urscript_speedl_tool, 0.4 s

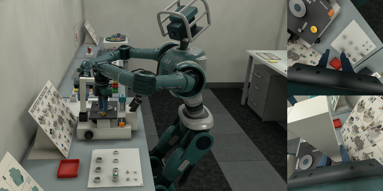R -317 637 1440, 4 62 -78, -100 -3 -8, 30. L -180 606 1257, 1 100 1, 57 0 -83, 36. Base. Camera 847, 1 39 92, 100 -3 0

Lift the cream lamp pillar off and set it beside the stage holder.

speedl(in_tool([-0.092, 0.033, -0.149, -0.20, 0.02, 0.15]), a=5) # right
rq_move(212) # right
speedl(in_tool([0.000, 0.000, 0.000, 0.00, 0.00, 0.00]), a=5) # left
rq_move(172) # left
set_base([0.000, 0.000, 0.000])
